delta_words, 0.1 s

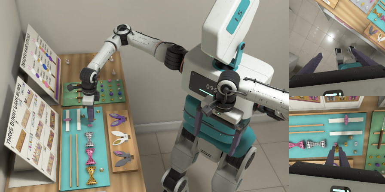R -215 1175 1212, -1 100 0, 3 0 100, 17. L 272 877 803, 0 100 0, -77 0 64, 128. Base. Camera 1235, 2 65 76, 100 -4 0

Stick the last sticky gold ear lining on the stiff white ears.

R right 45 near 22 cw 6 close 17 L right 0 B500500500
